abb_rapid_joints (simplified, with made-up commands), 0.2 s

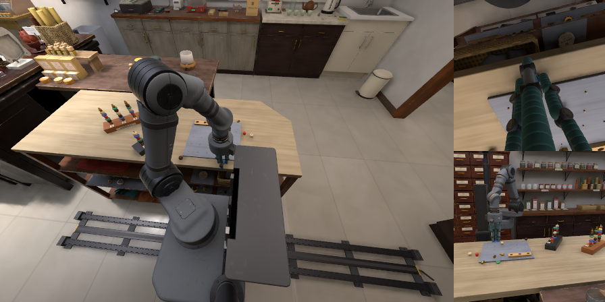R joints 41 90 13 135 -10 38 99, 10 -296 15, -1 -1 -100, 86 50 -1, 29. Torso joints 677. Camera -53 96 661, 6 -59 -81, -100 -10 0
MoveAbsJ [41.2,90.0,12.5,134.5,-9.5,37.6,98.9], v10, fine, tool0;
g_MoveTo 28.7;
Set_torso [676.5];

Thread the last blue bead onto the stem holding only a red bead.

MoveAbsJ [41.4,89.5,10.8,133.7,-10.3,40.6,98.4], v40, fine, tool0;
g_MoveTo 20.3;
